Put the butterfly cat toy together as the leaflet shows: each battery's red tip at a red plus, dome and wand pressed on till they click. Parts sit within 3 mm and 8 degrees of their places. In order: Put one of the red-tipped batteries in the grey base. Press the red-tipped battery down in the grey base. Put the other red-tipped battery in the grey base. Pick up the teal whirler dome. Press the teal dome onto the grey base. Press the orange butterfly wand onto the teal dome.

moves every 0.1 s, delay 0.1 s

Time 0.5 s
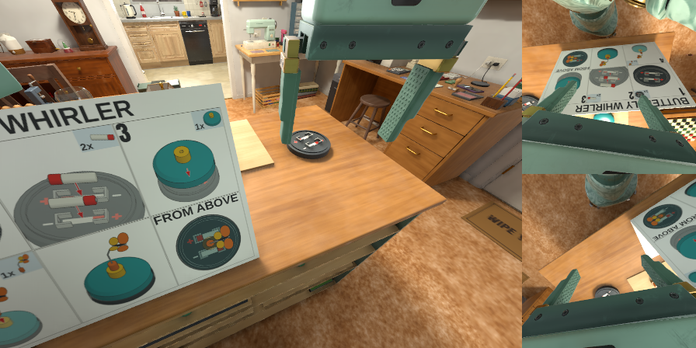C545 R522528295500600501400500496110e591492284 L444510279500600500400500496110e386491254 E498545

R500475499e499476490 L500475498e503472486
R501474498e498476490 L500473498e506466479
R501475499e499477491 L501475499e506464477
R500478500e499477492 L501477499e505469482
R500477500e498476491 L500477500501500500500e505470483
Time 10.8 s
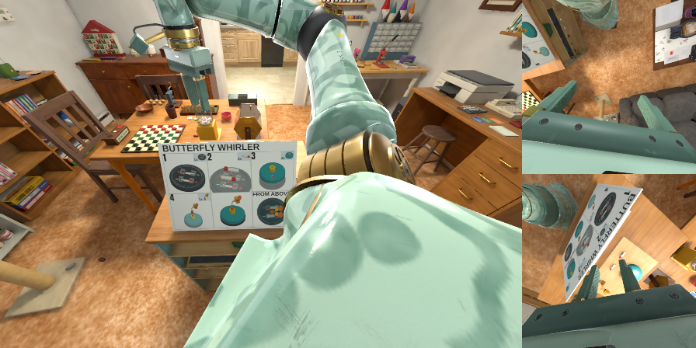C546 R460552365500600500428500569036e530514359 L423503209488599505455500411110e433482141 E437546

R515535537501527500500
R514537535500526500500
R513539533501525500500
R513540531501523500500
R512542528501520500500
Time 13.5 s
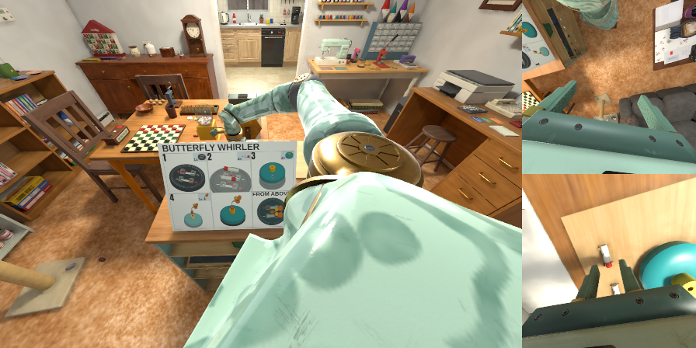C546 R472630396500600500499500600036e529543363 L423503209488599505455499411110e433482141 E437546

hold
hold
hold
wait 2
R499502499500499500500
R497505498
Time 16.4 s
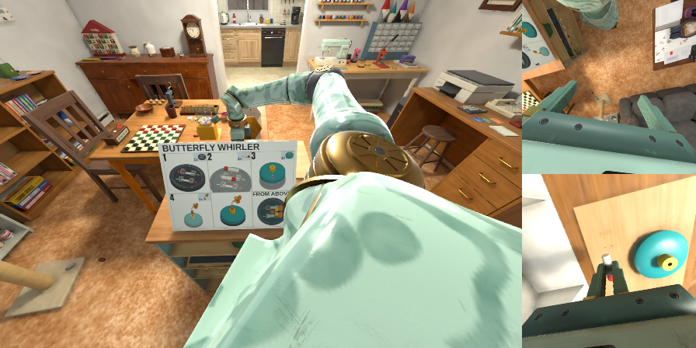C546 R479612395499600501495499600012e539539362 L423503209488599505455499411110e433482141 E437546

R548472497499497499500
R551477497499497499500
R553483497499497499500
R555486497499497499500
R556490497500497499500e538513475
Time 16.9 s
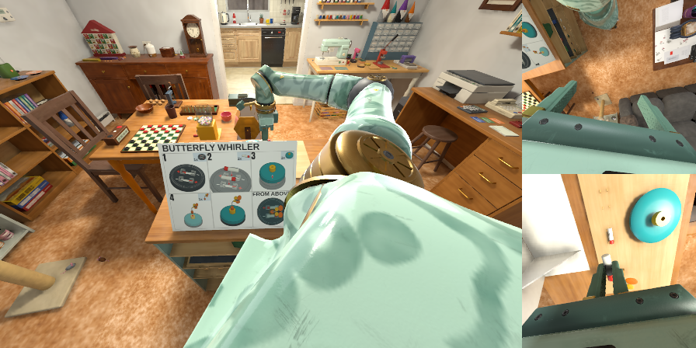C546 R505599394500600500490500599012e564542354 L423503209488599505455499411110e433482141 E437546

R556493497500497499500e535512474
R556495497499497499500e532509473
R557496497499497499500
R558497497500497500500
R558498497500497500500
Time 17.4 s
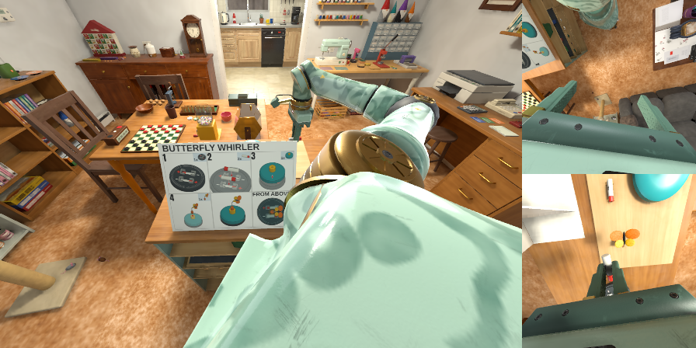C546 R535596393500600500484500599012e582547340 L423503209488599505455499411110e432482141 E437546

R557500497500497499500e522499473
R556502497500497499500e517500476
R556506497500497499500e516499476
R555509497499497499500e513500478
R554513497500497500500
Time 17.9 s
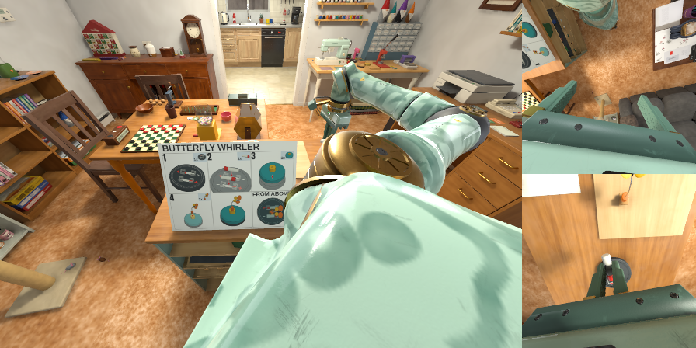C546 R565598391500600500479500598012e594546326 L423503209488599505455499411110e432482141 E437546

R552519497500497500500
R548527497500497499500
R542534497500498499500e502515492 Le500500500
R533542498501498500500e499522495
R524545499e496524499
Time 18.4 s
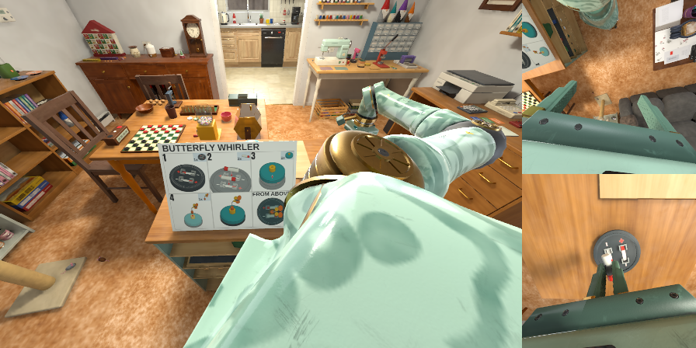C546 R590612390499600500474500597012e597549319 L423503209488599505455500411110e432482141 E437546

R514537499500499499500e495519501
R505525499e496513501
R500515500
R500509500
R499504500
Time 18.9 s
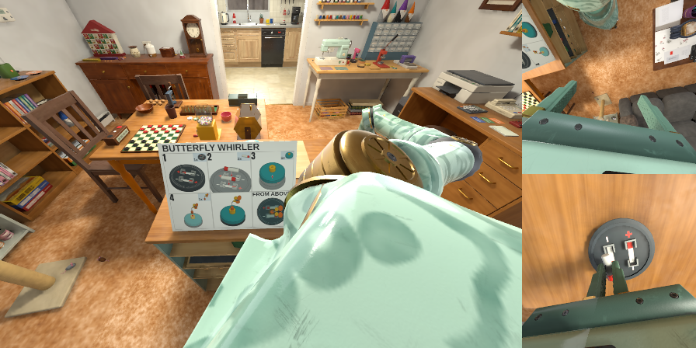C546 R595628390500600500473500596012e595558319 L423503209488599505455499411110e432482141 E437546

hold
hold
R500499500
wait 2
R500505501
R499509503
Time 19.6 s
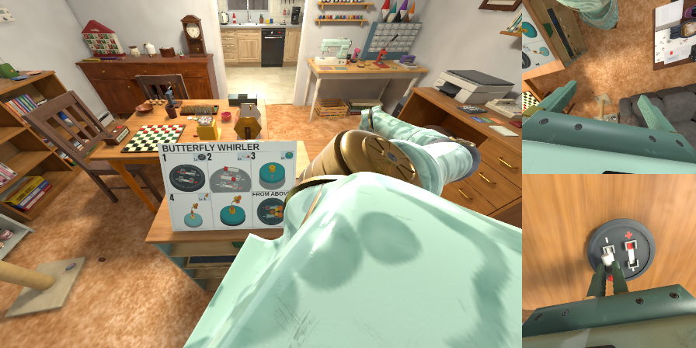C546 R595629390500600500473500596012e595559319 L423503209488599505455499411110e432482141 E437546

R499511503501500499500
R499511502
R500511500
R500510500
R500508500
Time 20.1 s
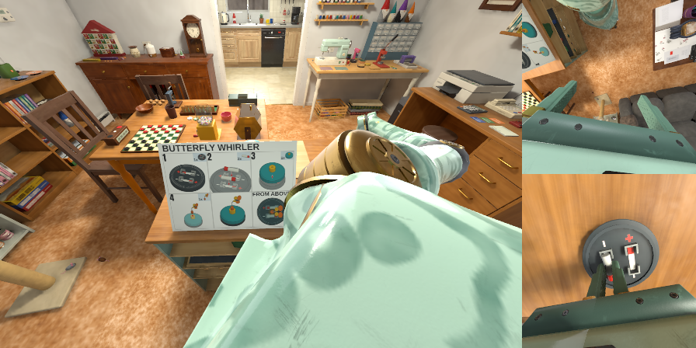C546 R595634392501600501473499596012e593561320 L423503209488599505455499411110e432482142 E437546

R500509500499500501511
hold
hold
hold
R500499499
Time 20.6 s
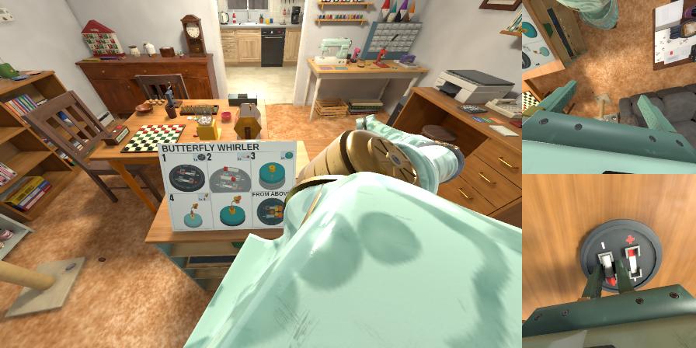C546 R594637391501600500473500596023e592563321 L423503209488599505455499411110e432482141 E437546

hold
hold
hold
hold
hold
hold
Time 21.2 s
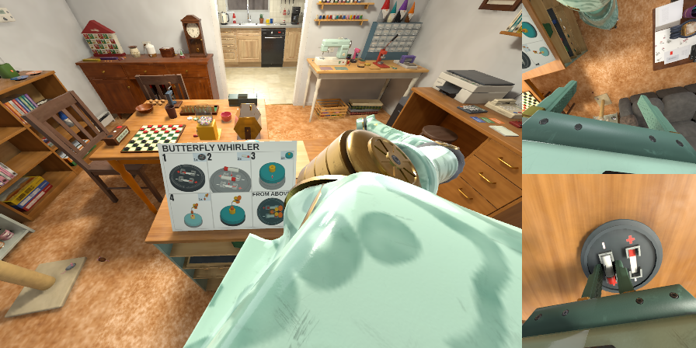C546 R595637391501600500473500596023e593563321 L423503209488599505455499411110e432482142 E437546

R500497500
R500495500500500500476
hold
hold
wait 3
R499500500e499504498
